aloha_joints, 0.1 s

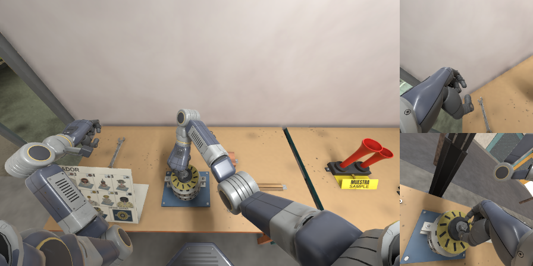R joints -29 49 -2 43 32 -115 -122, 417 69 188, -1 -1 -100, -94 35 0, 16, tips 14 25 124, 15 69 126, 6 43 74, -10 40 66, -22 39 60. L joints 31 17 11 110 35 -78 -35, 494 391 331, 41 0 -91, -91 0 -41, 9, tips 17 -30 106, 18 -64 108, 7 -44 74, -10 -40 66, -21 -39 60. Torso joints 803. Base. Head 0 50. Camera 111 2 810, 64 0 -77, 0 -100 0
[0.548, 0.298, 0.198, 1.919, 0.612, -1.360, -0.618, 0.10, 0.017, -0.030, 0.106, 0.018, -0.064, 0.108, 0.007, -0.044, 0.074, -0.010, -0.040, 0.066, -0.021, -0.039, 0.060, -0.505, 0.862, -0.027, 0.753, 0.555, -2.008, -2.126, 0.17, 0.014, 0.025, 0.124, 0.015, 0.069, 0.126, 0.006, 0.043, 0.074, -0.010, 0.040, 0.066, -0.022, 0.039, 0.060, 0.803, 0.000, 0.000, 0.000, 0.001, 0.872]

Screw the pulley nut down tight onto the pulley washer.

[0.548, 0.298, 0.198, 1.917, 0.612, -1.360, -0.619, 0.10, 0.017, -0.030, 0.106, 0.018, -0.064, 0.108, 0.007, -0.044, 0.074, -0.010, -0.040, 0.066, -0.021, -0.040, 0.060, -0.507, 0.854, -0.022, 0.765, 0.558, -2.003, -2.120, 0.12, 0.015, 0.029, 0.124, 0.015, 0.064, 0.126, 0.006, 0.043, 0.074, -0.010, 0.040, 0.066, -0.021, 0.039, 0.059, 0.803, 0.000, 0.000, 0.000, 0.001, 0.871]
